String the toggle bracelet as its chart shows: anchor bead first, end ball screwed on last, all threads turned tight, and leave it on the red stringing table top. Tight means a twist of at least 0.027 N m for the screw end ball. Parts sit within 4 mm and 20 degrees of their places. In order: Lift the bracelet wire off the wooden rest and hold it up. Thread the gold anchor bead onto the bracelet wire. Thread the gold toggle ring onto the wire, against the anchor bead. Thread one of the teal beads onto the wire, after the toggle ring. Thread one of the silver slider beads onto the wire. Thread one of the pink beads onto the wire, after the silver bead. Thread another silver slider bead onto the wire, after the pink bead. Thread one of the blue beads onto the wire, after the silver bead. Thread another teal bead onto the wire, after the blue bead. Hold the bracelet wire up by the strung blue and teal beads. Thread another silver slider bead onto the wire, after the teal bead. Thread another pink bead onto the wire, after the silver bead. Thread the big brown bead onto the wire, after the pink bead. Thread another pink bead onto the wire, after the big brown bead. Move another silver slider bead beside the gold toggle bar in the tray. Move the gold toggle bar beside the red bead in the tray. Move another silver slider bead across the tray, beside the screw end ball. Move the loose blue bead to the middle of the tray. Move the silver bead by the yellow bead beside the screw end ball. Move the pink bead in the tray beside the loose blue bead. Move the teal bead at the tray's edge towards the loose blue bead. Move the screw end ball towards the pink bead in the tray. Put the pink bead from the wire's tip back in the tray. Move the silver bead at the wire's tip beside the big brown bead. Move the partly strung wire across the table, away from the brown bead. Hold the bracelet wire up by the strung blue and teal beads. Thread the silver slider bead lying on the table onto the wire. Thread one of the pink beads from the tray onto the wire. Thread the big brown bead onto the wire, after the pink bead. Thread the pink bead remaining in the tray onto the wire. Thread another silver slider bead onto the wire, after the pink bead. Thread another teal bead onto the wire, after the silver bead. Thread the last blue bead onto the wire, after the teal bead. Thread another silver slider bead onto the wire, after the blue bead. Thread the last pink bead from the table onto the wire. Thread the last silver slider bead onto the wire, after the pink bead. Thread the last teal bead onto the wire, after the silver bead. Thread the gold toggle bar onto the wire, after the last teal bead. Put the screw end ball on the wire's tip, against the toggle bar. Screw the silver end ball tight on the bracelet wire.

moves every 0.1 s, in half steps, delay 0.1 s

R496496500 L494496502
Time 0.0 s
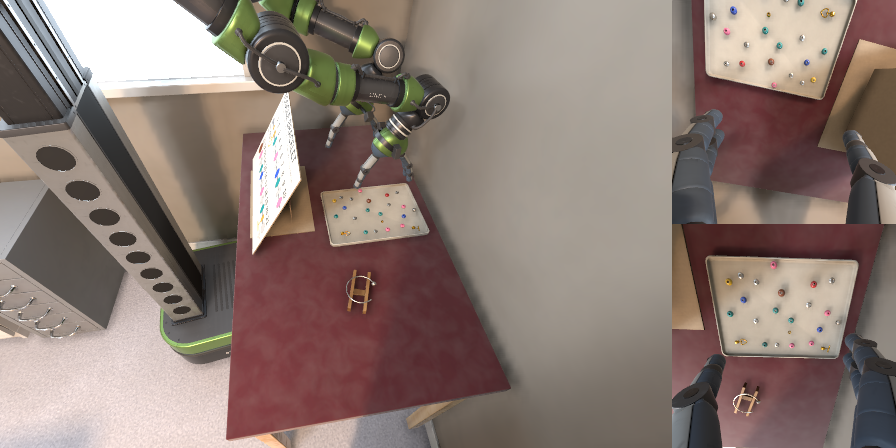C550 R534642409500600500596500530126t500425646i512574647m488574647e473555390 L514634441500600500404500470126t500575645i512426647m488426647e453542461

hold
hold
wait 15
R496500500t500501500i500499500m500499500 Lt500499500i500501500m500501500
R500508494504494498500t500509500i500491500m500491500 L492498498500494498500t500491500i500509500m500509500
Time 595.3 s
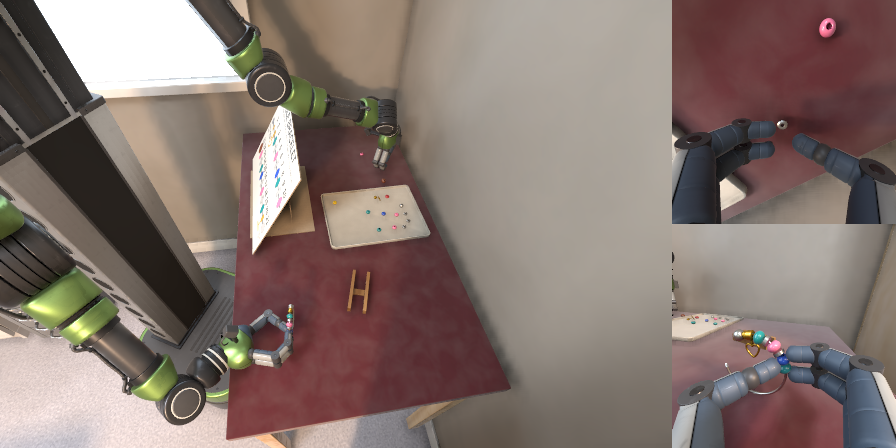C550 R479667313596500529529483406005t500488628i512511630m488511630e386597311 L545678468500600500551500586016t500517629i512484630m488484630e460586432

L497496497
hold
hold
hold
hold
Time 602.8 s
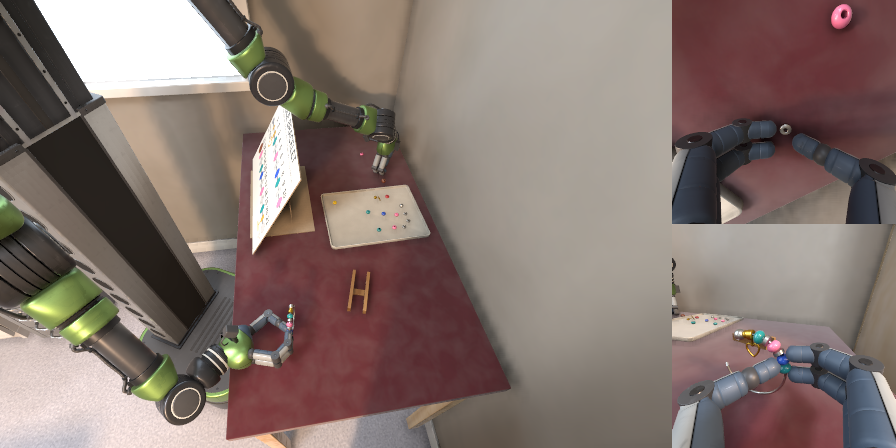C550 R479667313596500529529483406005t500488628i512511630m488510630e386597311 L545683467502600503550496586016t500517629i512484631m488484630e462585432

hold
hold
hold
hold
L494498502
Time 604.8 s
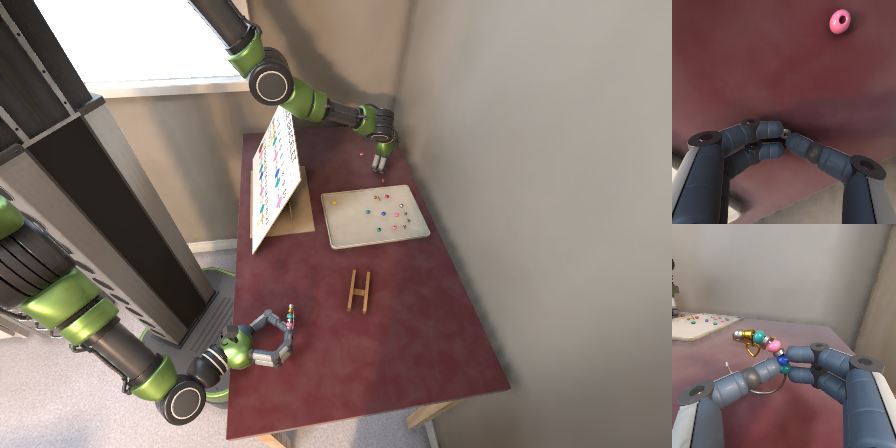C550 R479667313596500529529483406005t500488628i512511630m488510630e386597311 L544683468502600503550496586001t500511629i512491631m488494630e461586432

hold
hold
hold
L497498500
L497494500t500499500i500504498
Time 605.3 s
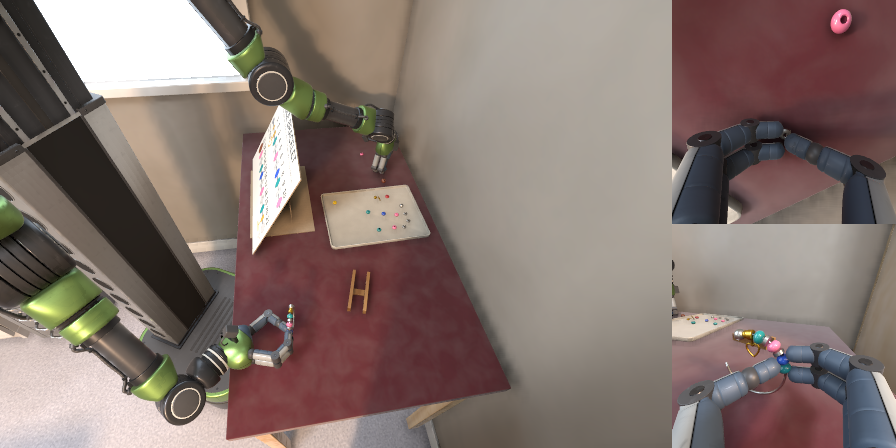C550 R479667313596500529529483406005t500488628i512511630m488510630e386597311 L544683468502600503550496586000t500509628i512491631m488494630e461586432

L497488500
L497478500
L497470500m500501500
L497462500t500498499i500501500
L499460498t500499499m500500501
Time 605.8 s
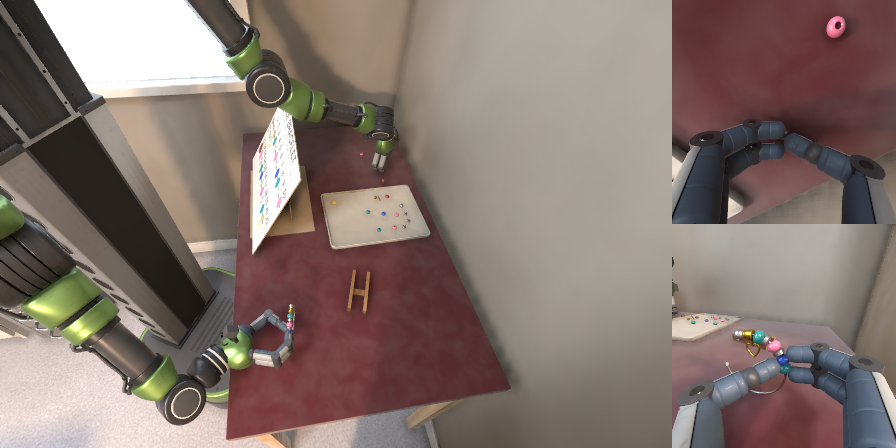C550 R479667313596500529529483406005t500488628i512511630m488510630e386597311 L544680468502600503550496586000t500509629i512493630m488494630e459587431

L497468500
Lt500499500
hold
Lm500500499
hold
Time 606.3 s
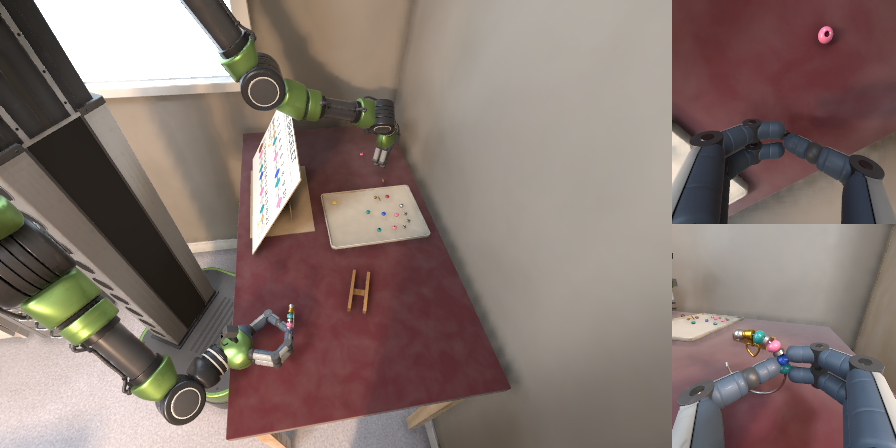C550 R479667313596500529529483406005t500488628i512511630m488510630e386597311 L544676468502600503550496586000t500509629i512492630m488494630e456588431

hold
Li500502499
hold
hold
L499498498
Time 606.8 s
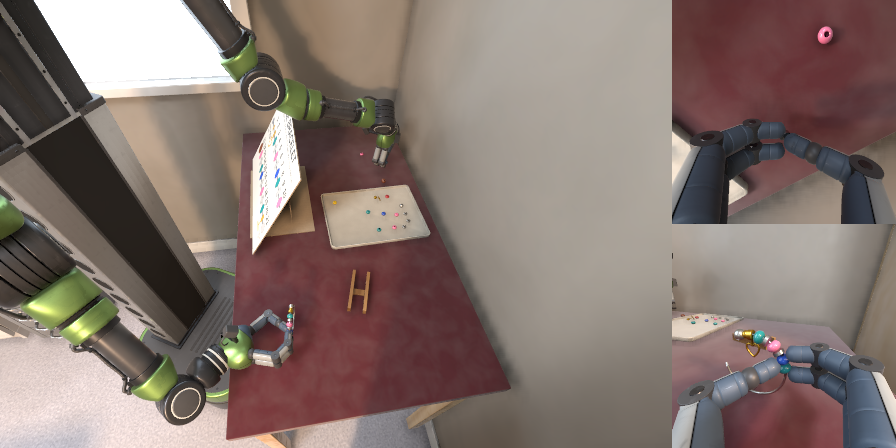C550 R479667313596500529529483406005t500488628i512511630m488510630e386597311 L544676468502600503550496586000t500509629i512493630m488494629e456588431

hold
hold
hold
hold
L497510500
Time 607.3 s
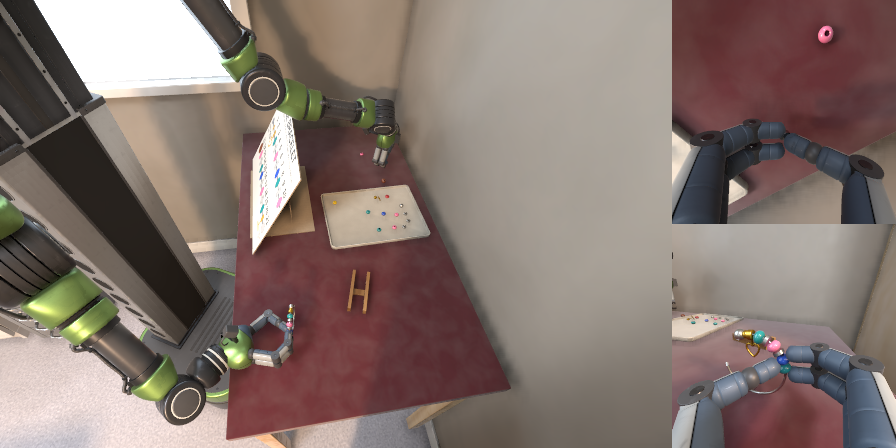C550 R479667313596500529529483406005t500488628i512511630m488510630e386597311 L544676468502600503550496586000t500509629i512493630m488494629e456588431

L497524500
L497532500
L500530500
L500524500
Rt500504498i500496498m500497499 L497518500i500501500
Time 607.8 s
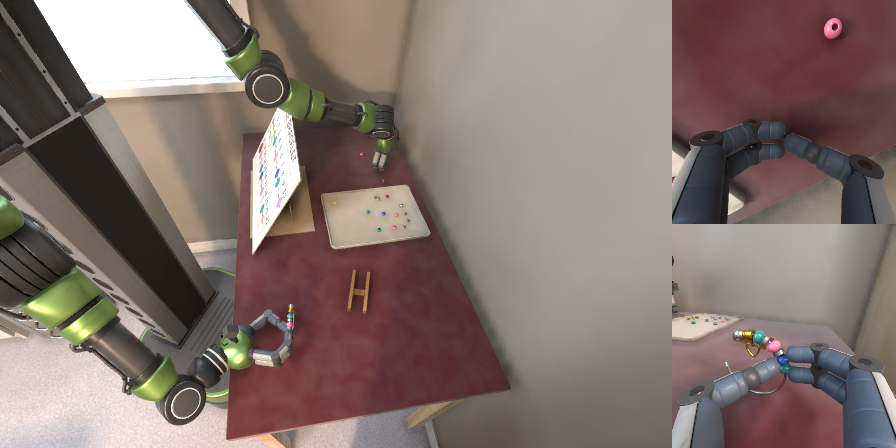C550 R479667313596500529529483406005t500488628i512510630m488510630e386597311 L544680468502600503550496586000t500509629i512493630m488494629e459587431

hold
L497504500t500501500i500499500m500499500
Lt500503500i500498500m500497500
Lt500504500i500496500m500496500
Lt500505500i500495500m500495500
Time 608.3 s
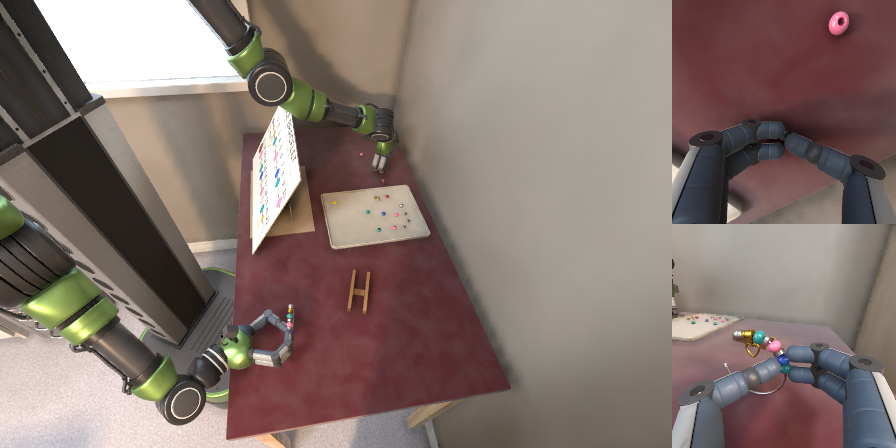C550 R479667313596500529529483406005t500488628i512511630m488511630e386597311 L544682468502600503550496586001t500510629i512491630m488493629e461586432

Lt500506501i500493500m500493501
Lm500494501
hold
hold
Lm500499500
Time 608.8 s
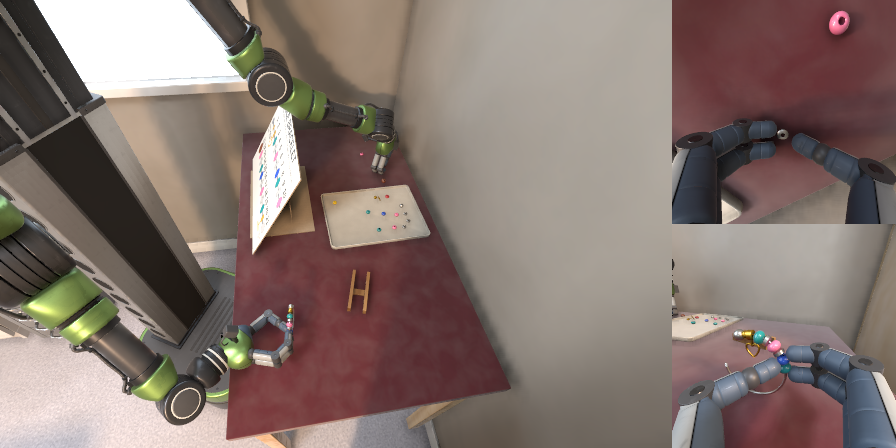C550 R479667313596500529529483406005t500488628i512511630m488511630e386597311 L544683468502600503550496586015t500517630i512484631m488485630e461586432

L497500500
L497502500
hold
hold
L499500498
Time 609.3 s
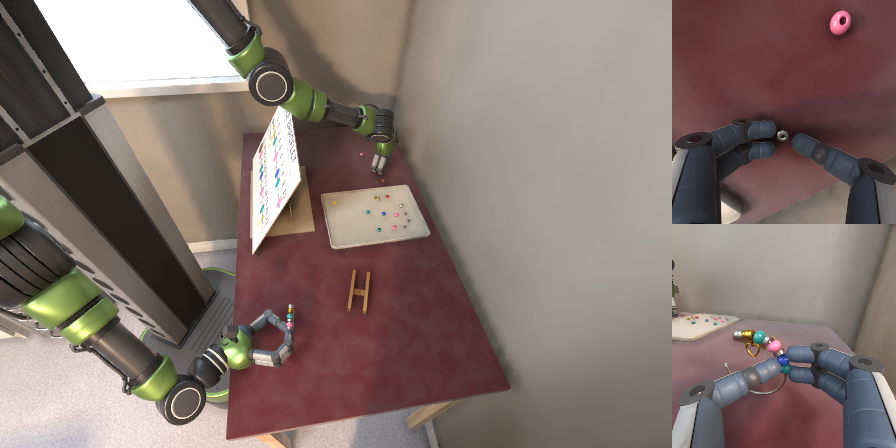C550 R479667313596500529529483406005t500488628i512511630m488511630e386597311 L544683468502600503550496586015t500517629i512484631m488484630e461586432

Lt500501500
hold
hold
hold
hold
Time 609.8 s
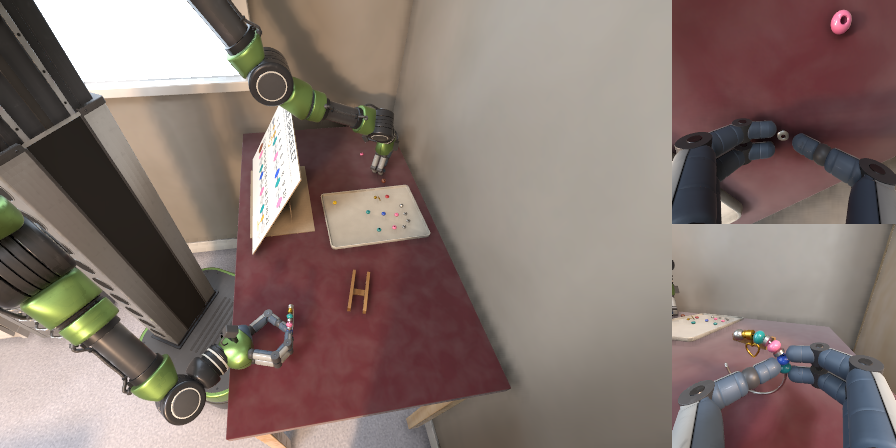C550 R479667313596500529529483406005t500488628i512511630m488511630e386597311 L544683468502600503550496586016t500517629i512484630m488484630e461586432

hold
Lt500501501
hold
hold
hold
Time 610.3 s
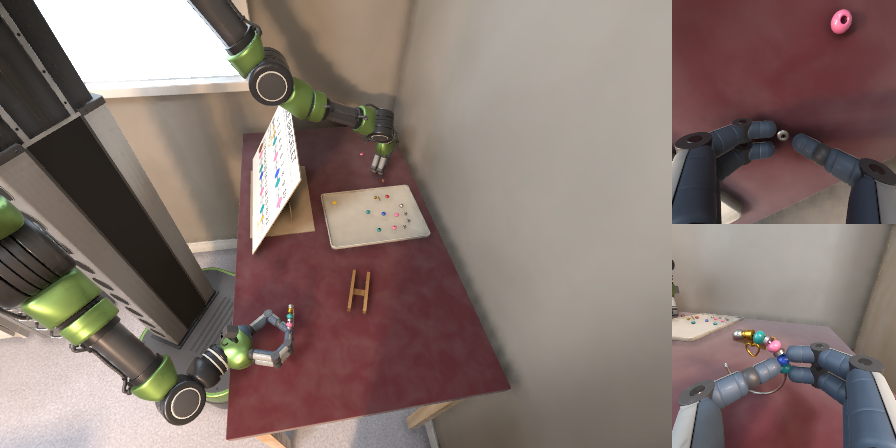C550 R479667313596500529529483406005t500488628i512511630m488511630e386597311 L544683468502600503550496586016t500517629i512484630m488484630e461586432

hold
hold
hold
hold
L499496498494500505500
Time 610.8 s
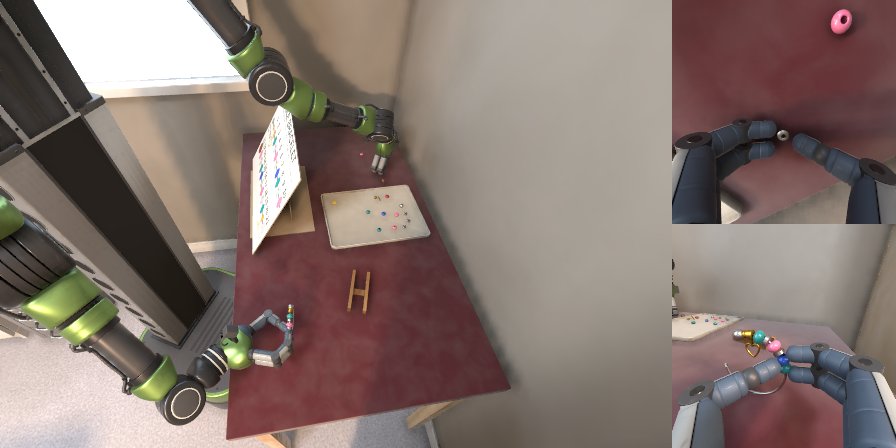C550 R479667313596500529529483406005t500488628i512511630m488511630e386597311 L544683468502600503550496586016t500517629i512484630m488484630e461586432

L500494497488500507500
L500496497488500507500t500501501
L500502497
hold
hold
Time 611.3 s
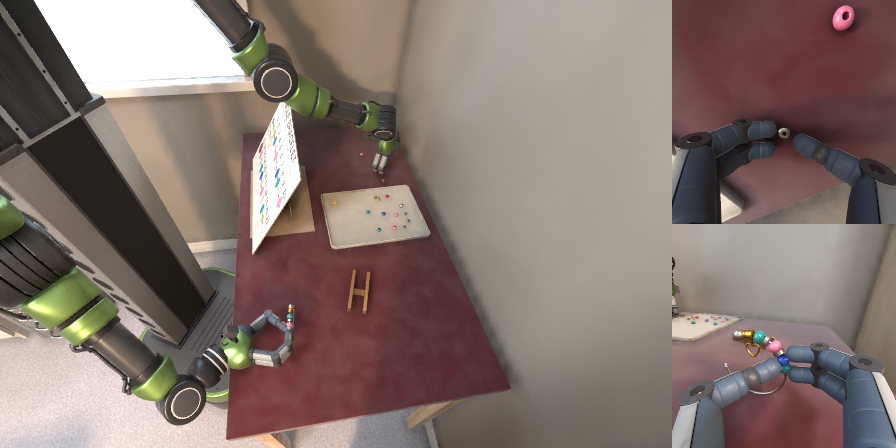C550 R479667313596500529529483406005t500488628i512511630m488511630e386597311 L545683467499600498550502587016t500517630i512484630m488484630e463584433

hold
Lt500496500i500504500m500504500
Lt500495500i500505500m500505500
Li500505500
Lt500496501i500505500m500505500
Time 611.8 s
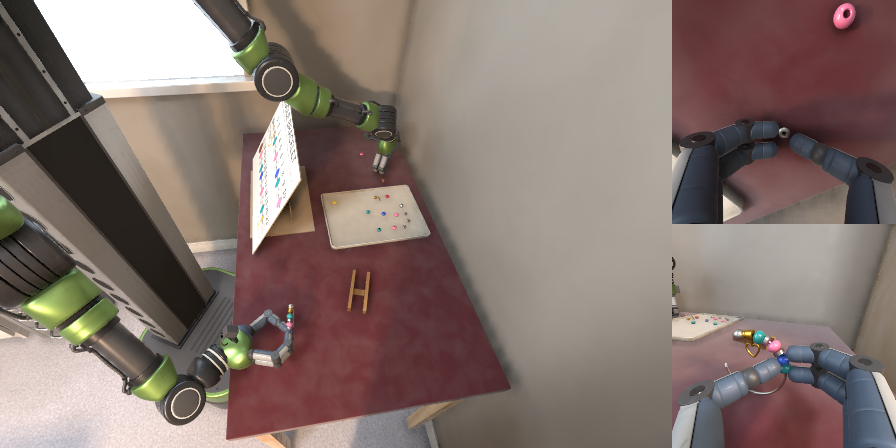C550 R479667313596500529529483406005t500488628i512511630m488511630e386597311 L545683467499600497550503586009t500513629i512487631m488488630e464584433

Rt500504499i500495497m500496498 Lt500496501i500505500m500505500
Lt500496501i500505500m500505500
Lt500501501i500500499m500505500
Lt500499499i500502498m500500499
Lt500497498i500503498m500500499
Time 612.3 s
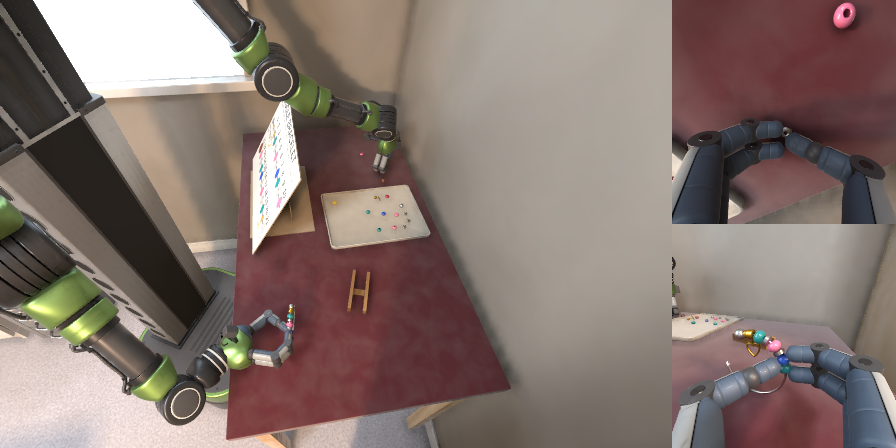C550 R479667313596500529529483406005t500488629i512511630m488511630e386597311 L545683467499600497550503586001t500510629i512490631m488494631e464584433

hold
Li500504499
L496502501
hold
hold
